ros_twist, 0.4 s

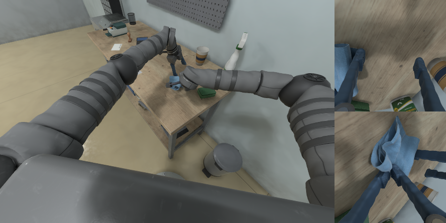R 653 10 938, 68 14 -72, 58 50 64, 2. L 791 37 939, 28 -30 -91, 86 -34 38, 105. Camera 91 12 1416, 57 9 -82, 16 -99 0

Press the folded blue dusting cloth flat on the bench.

right_twist: {linear: {x: 0.000, y: 0.000, z: 0.000}, angular: {x: 0.00, y: 0.00, z: 0.00}}
right_gripper: {position: 0.020}
left_twist: {linear: {x: 0.000, y: 0.000, z: 0.000}, angular: {x: 0.00, y: 0.00, z: 0.00}}
left_gripper: {position: 0.105}
